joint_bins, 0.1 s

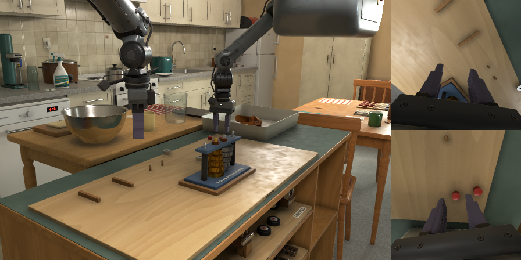R joints 83 43 -128 77 -47 3 -157, 494 -374 63, 0 0 -100, 97 24 0, 37. L joints 85 39 -107 107 -72 -10 21, 429 191 178, 0 0 -100, 70 -72 0, 48. Torso joints 769. Base. Camera -235 882 425, 55 -80 -25, -82 -57 1

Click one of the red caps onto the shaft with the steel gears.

124 126 128 124 131 129 127 102 128 128 128 128 128 128 128 131 128 128 128 128
